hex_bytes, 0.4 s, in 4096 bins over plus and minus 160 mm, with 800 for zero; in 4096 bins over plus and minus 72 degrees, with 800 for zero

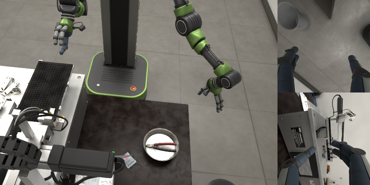R -289 741 796, -7 14 -99, -1 -99 -14, 42, tips 0 -30 145, 12 29 146, -12 29 146. L 462 1099 802, 6 99 -9, -59 11 80, 126, tips 0 75 145, 12 -74 147, -12 -74 147. Camera 1740, 5 79 61, 100 -6 0

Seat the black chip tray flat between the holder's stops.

done
